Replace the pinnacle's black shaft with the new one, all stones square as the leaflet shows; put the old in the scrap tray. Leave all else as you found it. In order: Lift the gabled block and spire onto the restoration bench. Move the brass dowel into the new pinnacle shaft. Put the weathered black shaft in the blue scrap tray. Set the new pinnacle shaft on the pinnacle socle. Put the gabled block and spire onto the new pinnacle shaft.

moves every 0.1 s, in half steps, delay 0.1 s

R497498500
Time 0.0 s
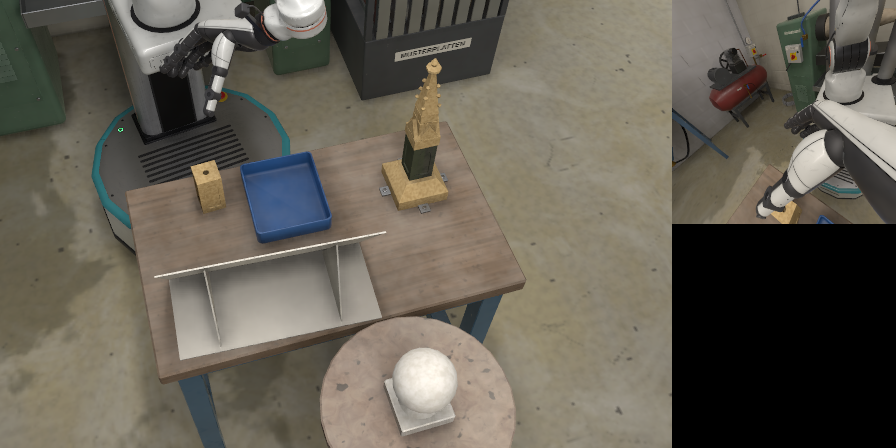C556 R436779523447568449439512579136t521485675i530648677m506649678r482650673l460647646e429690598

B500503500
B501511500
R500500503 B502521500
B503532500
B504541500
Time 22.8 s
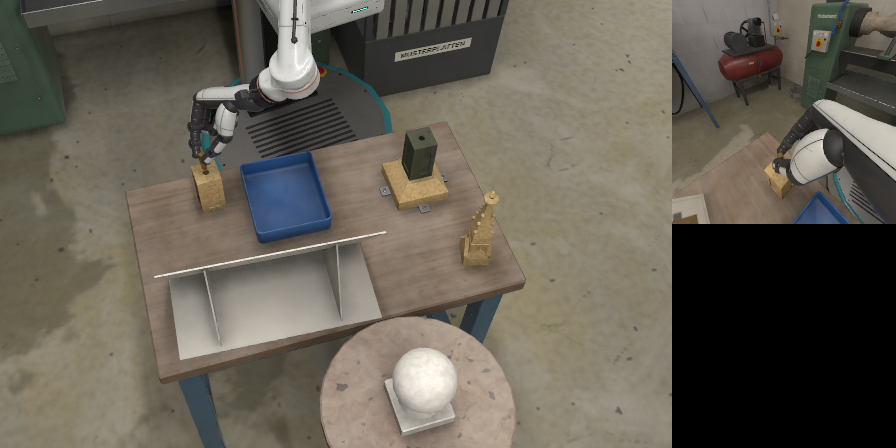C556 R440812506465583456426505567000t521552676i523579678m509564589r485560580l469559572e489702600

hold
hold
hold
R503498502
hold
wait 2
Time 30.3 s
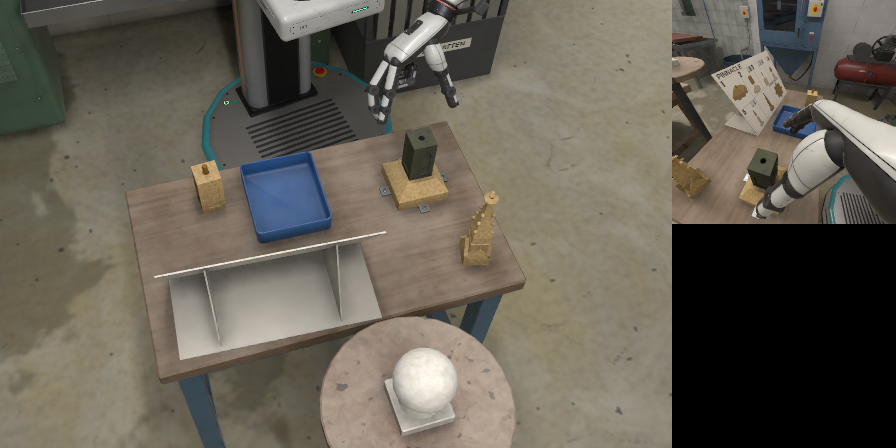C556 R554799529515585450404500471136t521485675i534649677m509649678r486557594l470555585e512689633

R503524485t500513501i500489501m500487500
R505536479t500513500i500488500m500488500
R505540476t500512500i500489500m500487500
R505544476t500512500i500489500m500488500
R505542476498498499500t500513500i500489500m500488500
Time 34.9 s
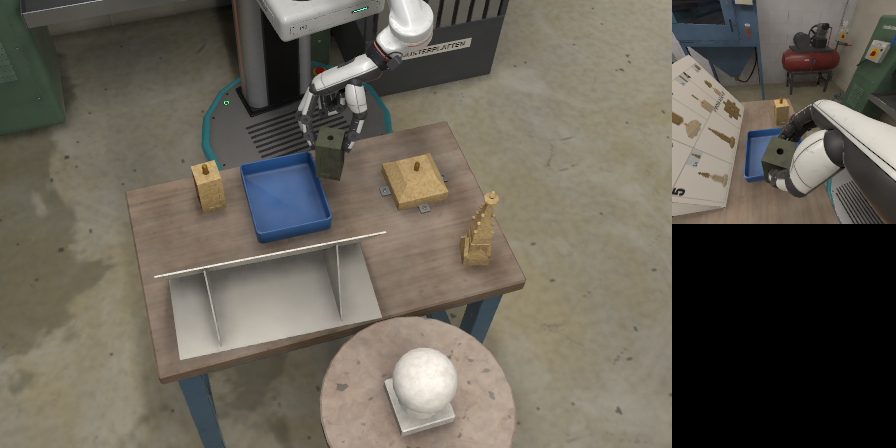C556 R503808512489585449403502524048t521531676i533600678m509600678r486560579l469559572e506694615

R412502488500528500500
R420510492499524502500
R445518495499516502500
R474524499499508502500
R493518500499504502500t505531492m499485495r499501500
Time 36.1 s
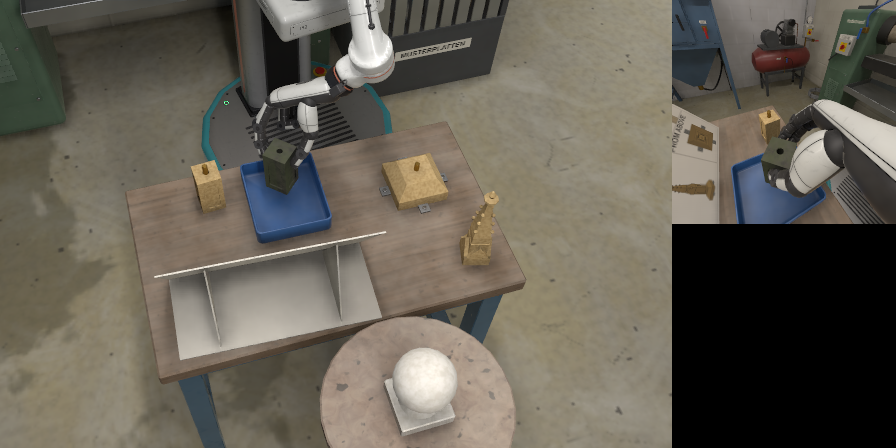C556 R482814509478585452410502544048t521531676i533600678m509600678r485561580l469559572e503699606

hold
hold
hold
R500514503
R500536503500502500500
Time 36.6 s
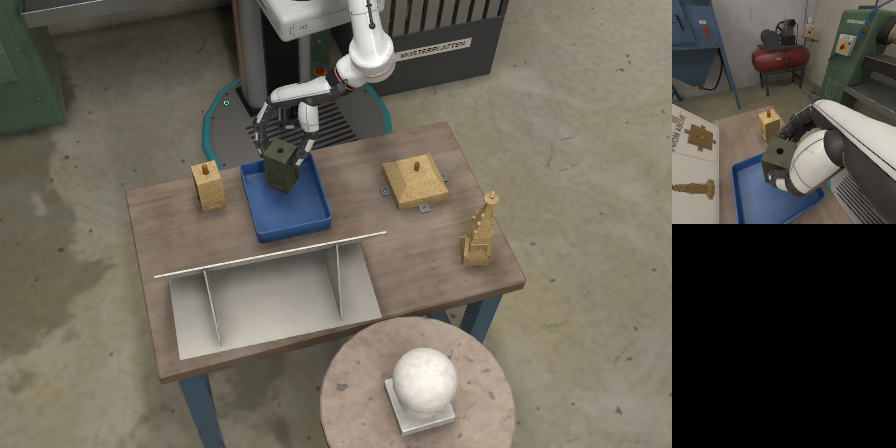C556 R482816509478585452410502544048t522531676i533600678m509600678r485561580l469559572e503699606

R500554503500504500500
R502556504500504500500
R501542506
R500524503
R499506502
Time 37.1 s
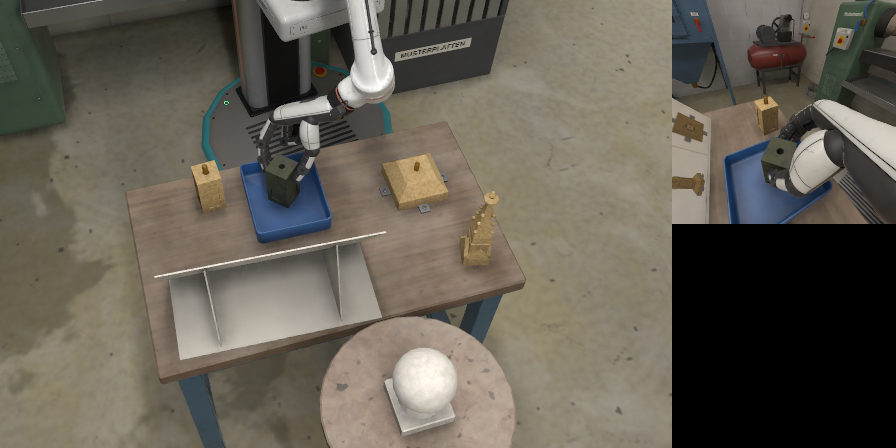C556 R482829509477585453411501546048t522531676i533600678m509600678r485561580l469559572e506705598

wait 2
R499502502t503524495i499488498m499489497
R499500502t501508499i500496499m500496499
Rt500499500i500501500m500501500
R499498504t500499500i500501500m500501500
R503486510t500499500i500502500m500502500
R506468519t500499500i500502500m500502500
R511446530500502500500t500496500i500506500m500506500r500499502l500499502
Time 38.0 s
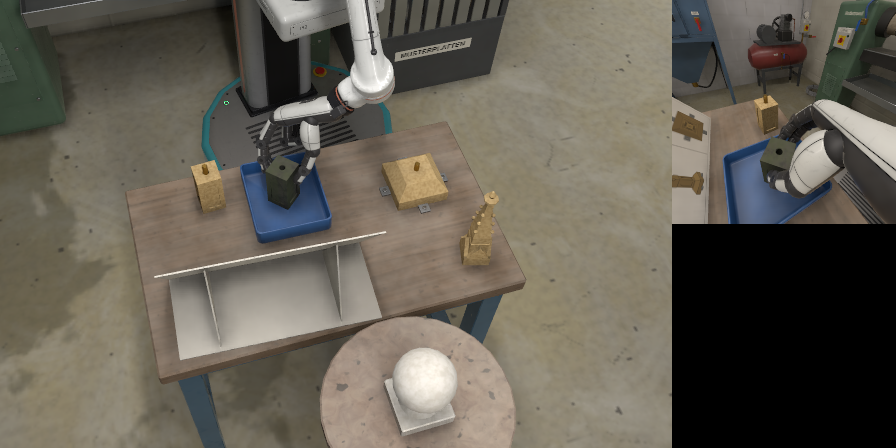C556 R483827510477585453411502546053t522527677i534602678m509602678r485561580l469559572e506703601

R508436533499506502500t500490499i500511500m500511500r500498506
R489452519499518502500t500485499i500515500m500515500r500498505l501497507
R467472501498528503500t500490500r500498509l501498505
R453486491499534504500l502497505
R451492489499534504500m500502500r500499506l501499506
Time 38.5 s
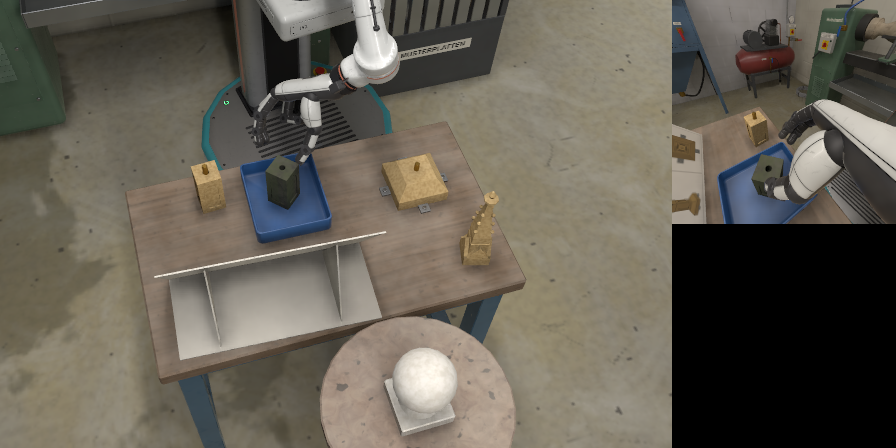C556 R479815515469584456419501559084t522513676i534618678m509618678r486557588l469556579e504701603

R451494487498534503500t500501500
R451492487496534505500r500500503l500500502
R449492488496534505500l500500501
R451492489498532503500
R451492489498532503500
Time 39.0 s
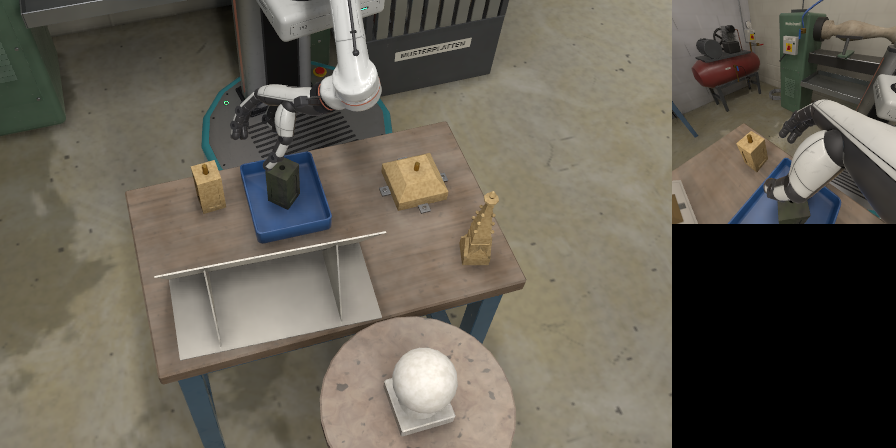C556 R465813512453582468443500582084t522514676i534619678m509619678r486557594l469555584e499710592

R454492489496530505500
R463494490496524505500
R473496493498518503500
R485496497
hold
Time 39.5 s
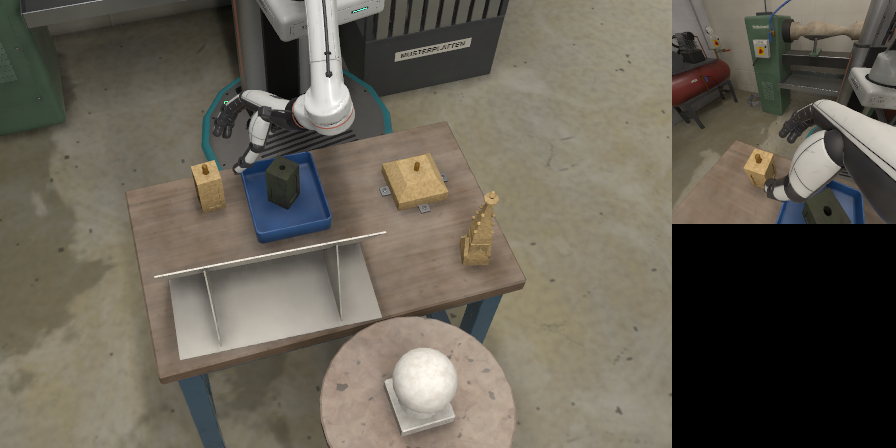C556 R454811510445581479464500593084t522514676i534619678m509619678r486557594l469555584e495717585

hold
hold
R491510499t500505500i500495500m500495500
R482524494
R470542491t500505500i500495500m500495500
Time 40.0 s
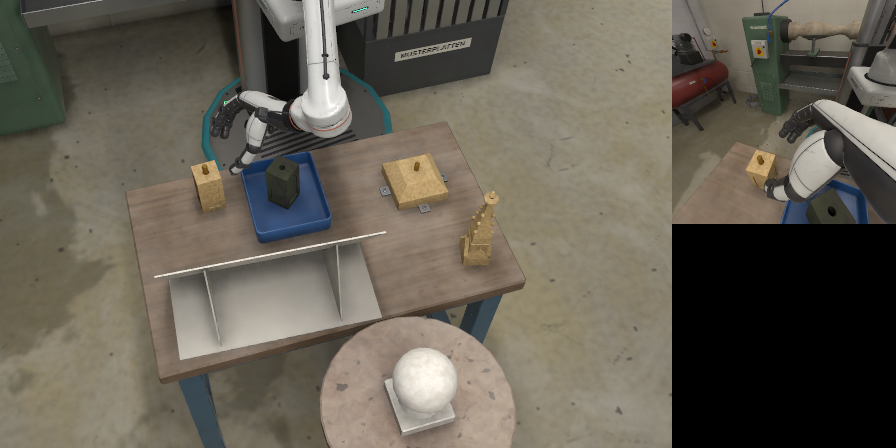C556 R453813509445581478463500593079t522516677i534616678m509616678r486557594l469555584e495718584

R462552488i500499500m500499500
R461556486t500510499i500495499m500496499r500501497l501501498
R464552489t500501500i500499500m500499500r501500500l501501501
R471536492t500507500i500495500m500495500r500500498l501501499
R482524494t500497501i500501501m500501501r500500502l500500502
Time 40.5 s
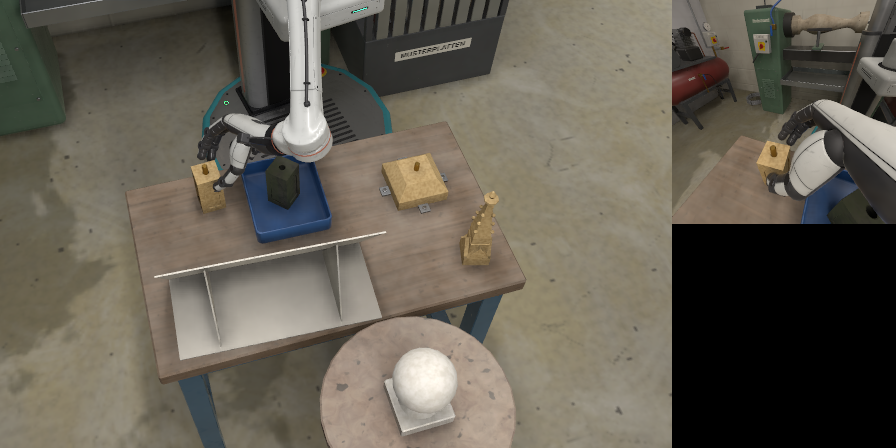C556 R443827505445580479464500593067t522523676i534611678m509612677r486557593l470556584e491727578

R494510498i500501500m500501500
Rr500500501
hold
hold
Rt500504499i500497500m500497500
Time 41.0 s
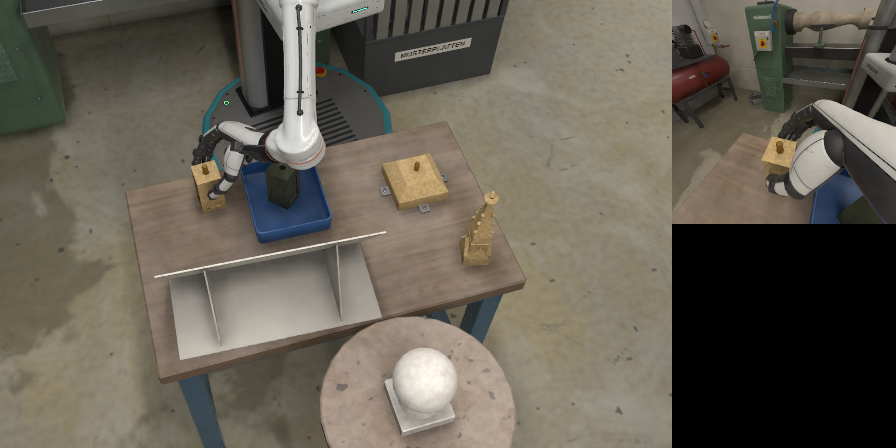C556 R442830504445580478463500593070t522521677i534612678m509612678r486557594l469556585e490728577

Rt500509499i500492500m500492500
Rt500513500i500488500m500488500
Rt500511500i500488500m500488500
Rt500509500i500488500m500488500
Rt500504499i499498499m500499499l501500499
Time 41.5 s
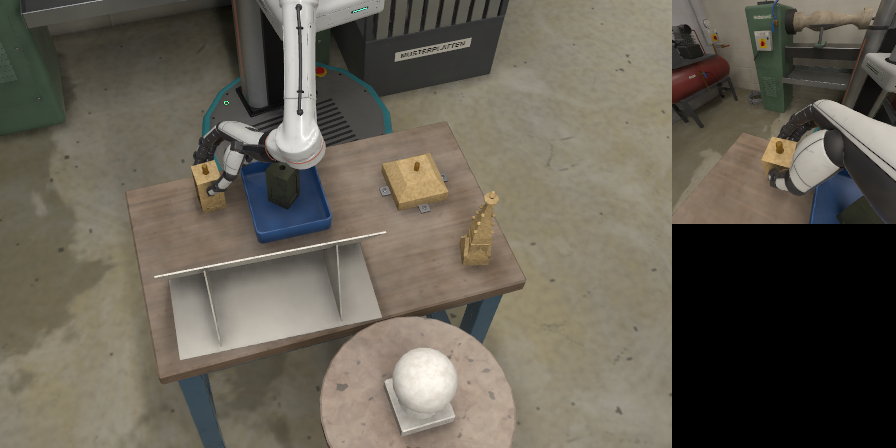C556 R442830505445581478463500593050t522530677i534601679m509601679r486557594l469556585e490728577

Rt501516496i499494498m500494497r500500496l501500496
Rt502529492i498489496m499490495
R499496502t502529492i498486497m499487495r500500496l501501496
R499484502t502530492i498483496m499484495r500500496l501501496
R500472503t503530492r500500496
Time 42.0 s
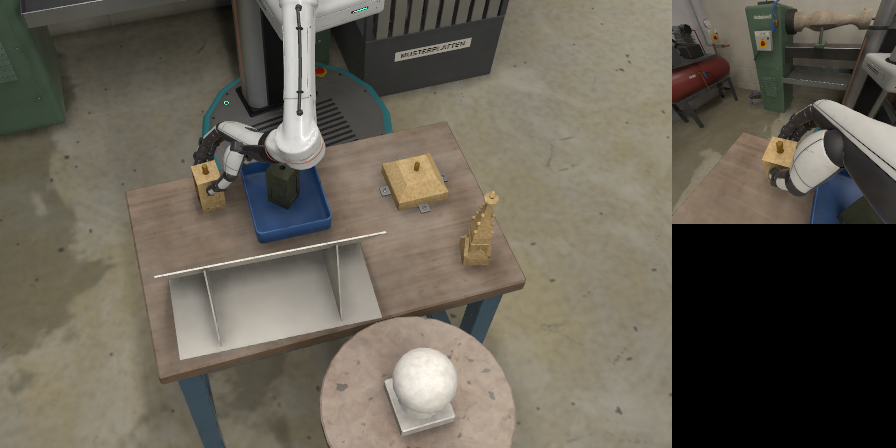C556 R441829504445581478463500593048t520533676i533602678m508602678r486557589l470557580e490728578

R502464501r500501496l500501497
R503464502i499484497r500501496l500501497
R500476503
Rr499501496l500501497
hold
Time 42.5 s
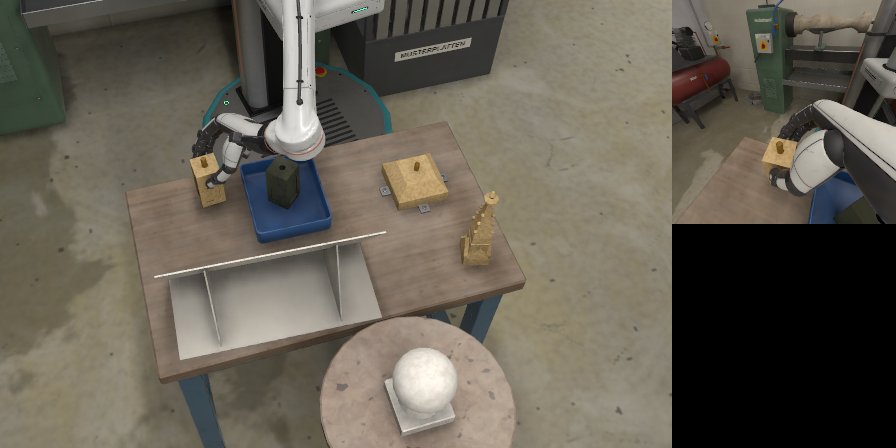C556 R441823505445581478463500593048t520532676i534601678m508602678r486558583l470558575e490725579

hold
R511478508500496500500r500502498l500501498
R521460515500490500500
R532438523499482502500
R543424529500476500500
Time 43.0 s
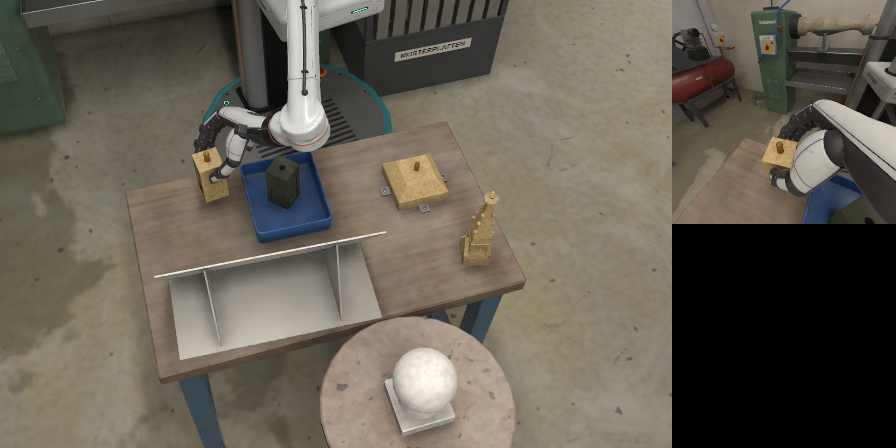C556 R445817507447580473456500590048t520532676i534601678m508602678r486560580l469560572e492717585

R555418533500472500500
R565420532500468500500
R575426532500466500500
R582436530500466500500
R588450524500466500500t505531492r499501499
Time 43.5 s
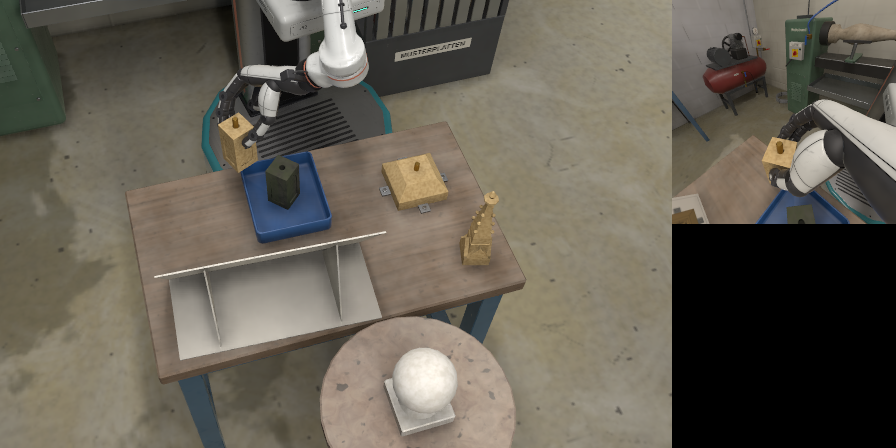C556 R465797514458580457430501571048t520532676i534601678m508602678r486560580l469560572e498697608

R594462521500466500500
R596474517500466500500
R598486514500466500500
R599494512500466500500
R602498512501466498500
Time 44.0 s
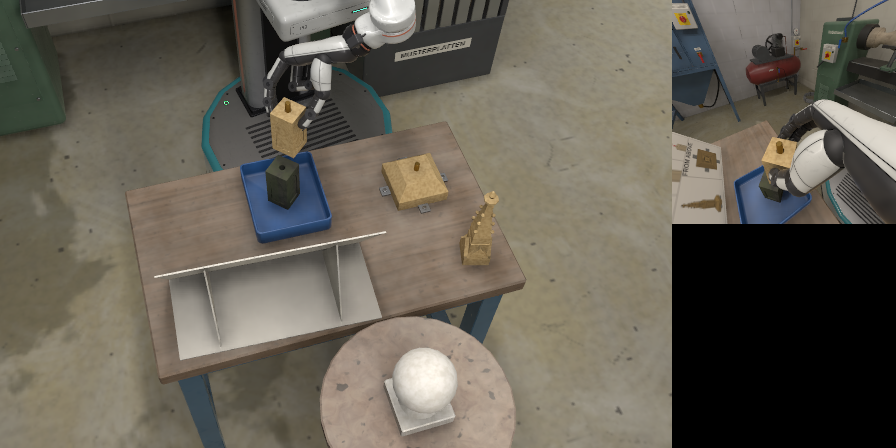C556 R492792517474580445410501544048t521532676i534601678m508601678r485561579l469560572e504691621

R602502509501466498500
R600502508500466497500
R597506509500466497500
R599508507500466497500
R597512506498464499500
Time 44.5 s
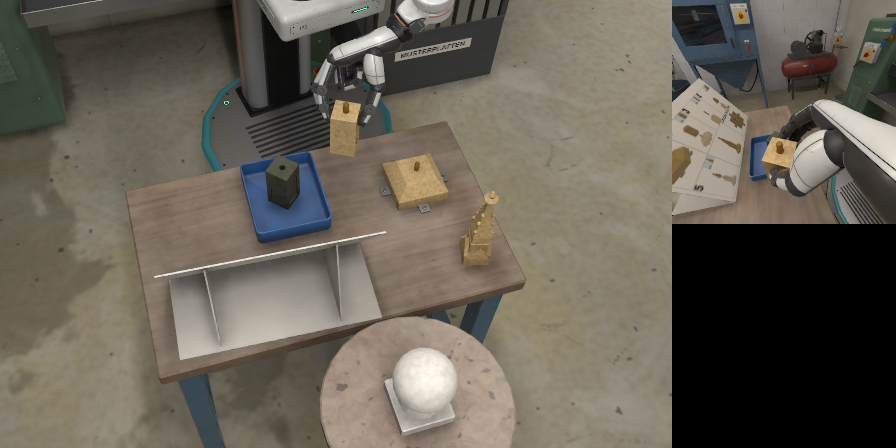C556 R522794519492580440401501514048t521532676i534601678m508601678r485561579l469560572e509690626

R598518504498464499500
R595522505501464498500
R594520503501464498500
R588520504500464497500
R576522503500470497500
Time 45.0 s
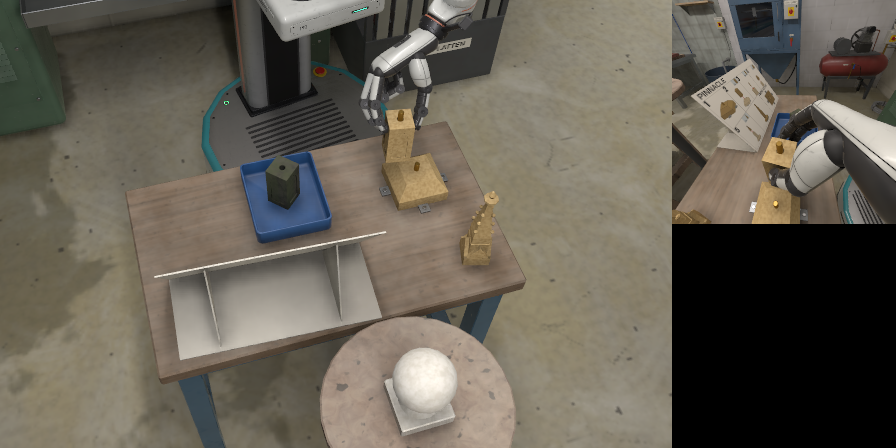C556 R550801520512579440402500480048t521532676i534601678m508601678r485561579l469560572e515692627

R548526502500480497500
R520524500500490497500
R503514500
R497500500
hold
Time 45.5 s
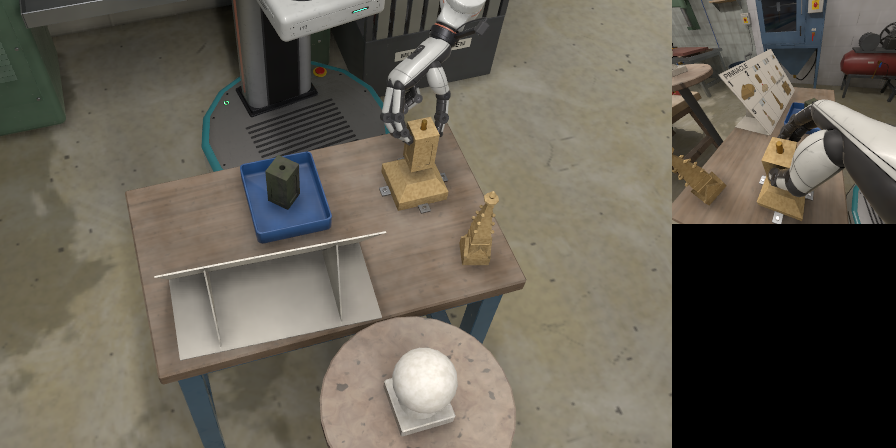C556 R557807520518579441404501471048t521532676i534601678m508601678r485561579l469560572e519694626

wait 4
R496496502
hold
Rt505531492i498484496r500501500
R497494500
hold
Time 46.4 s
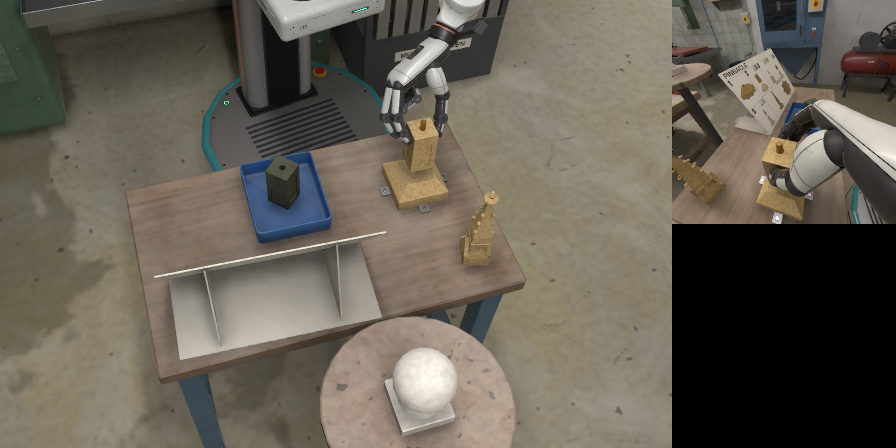C556 R557807520519579442404501471048t521532676i533601678m508601678r485561579l469560572e518693626

R497498500500498500500
R499504502502498501500
R497508500
R497508500
R498508503
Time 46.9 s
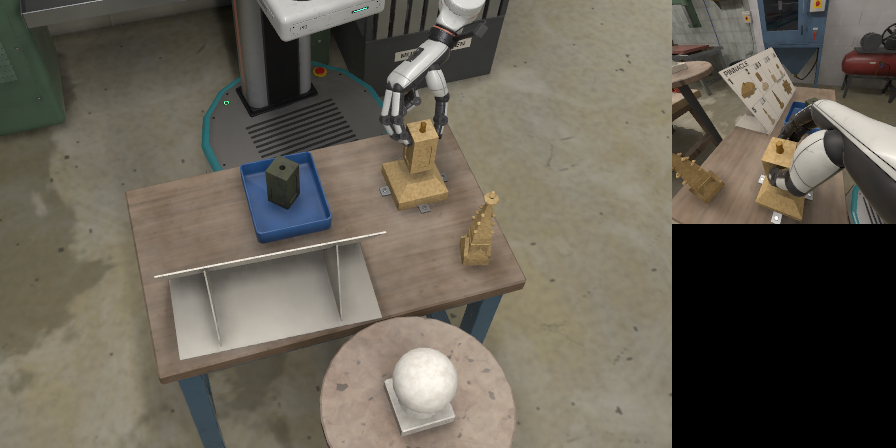C556 R557809519518580442404501471048t522532676i533601678m508601678r486561579l469560572e519694624

R498512503
R499516502
R499518502
R498512503
R498502503
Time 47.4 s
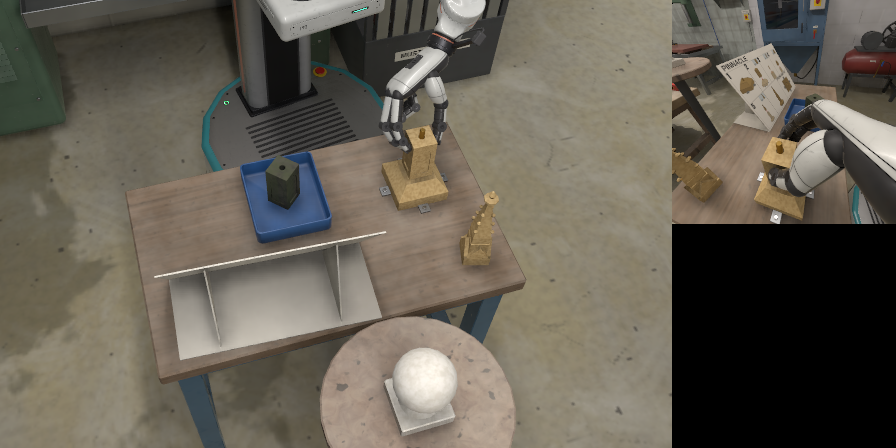C556 R557815519518580442404501471048t522532676i533601678m508601678r486561579l469560572e522696622

hold
hold
R497500500t502516497i499492498m500493498
R497498500t499500500i499500500m500499500
Rt500499500i500501500m500501500
R496496502t500499500i500502500m500502500
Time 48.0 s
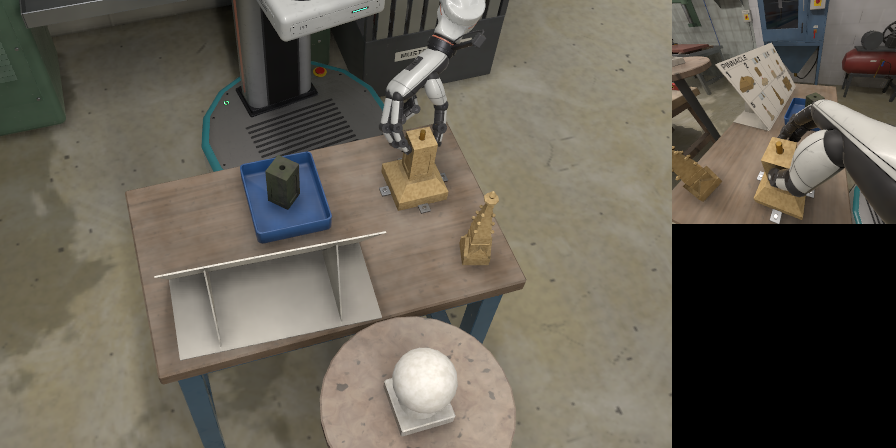C556 R557815519518580442404501471051t521530677i533602678m508601678r486561579l469560572e522696622

R493484513t500499500i500502500m500502500
R491466523t500499500i500503500m500503500
R496440529t500492499i500508500m500508500r500498505l501498504
R508424523500502500500t500485499i501513500m500513500l500498504
R531424495500508500500t500484500i501515500m500515500r500497509l501497508
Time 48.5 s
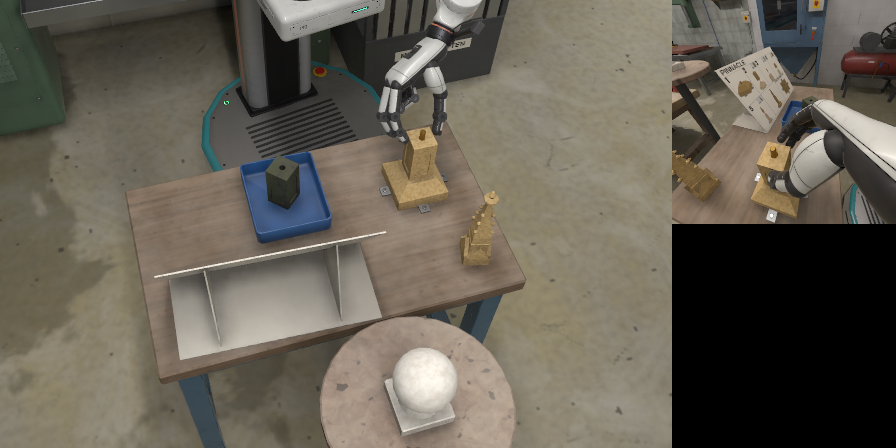C556 R556805524519579442404501471063t521524676i533609678m508608678r486560582l469558574e516691630

R556438464499510502500t500490500r500499506l500499505
R574460445497512500500t500497500r500500505l501500504
R580484440497514500500r500500503l501500502
R581514442497514500500r500500503l501500502
R579538446496514499500r500500503l500500502
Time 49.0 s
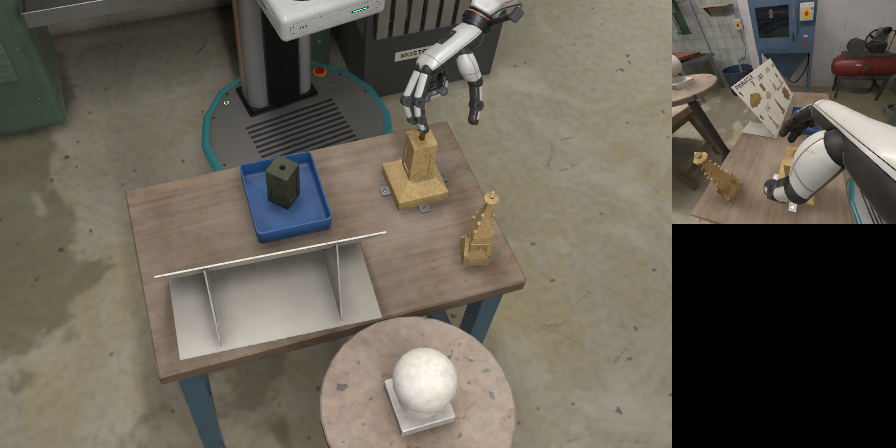C556 R573794513511579440402500482088t521512676i534621678m508621678r486558591l469556581e530702619

R567558447494512498500r500499502l500500502
R554570445494510498500r500499502
R534578446497508498500l501499501
R517580446497508498500l501499501
R503580448497506498500
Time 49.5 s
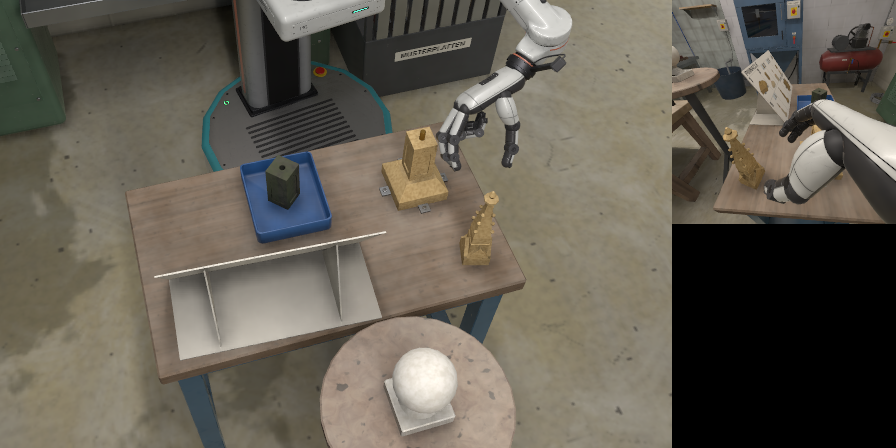C556 R588811498503578438400499494088t521512676i534621678m508621678r486557594l470556584e547728604

R495578452497504498500
R494560464497502498500
R495538476
R495516489498500499500
R497504498
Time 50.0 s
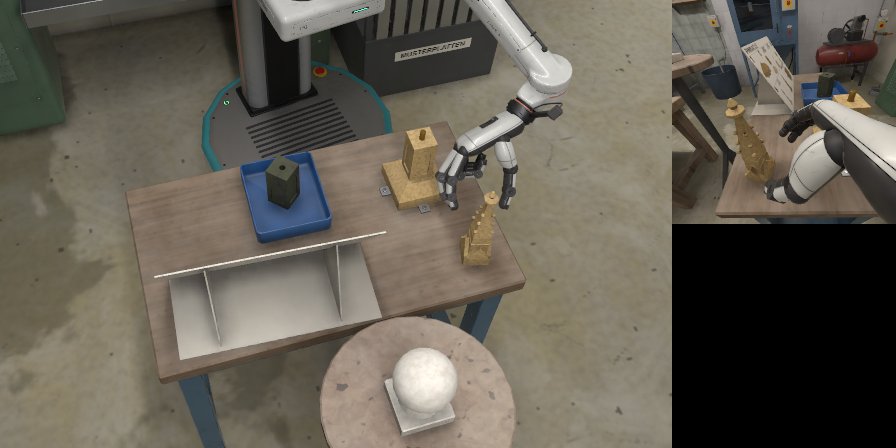C556 R588827488501577436400500498088t521512676i534621678m508621678r486557594l470555584e550742598

hold
hold
R497510490t500506500i500495500m500495500
R498524479
R497542466t500506500i500495500m501495500
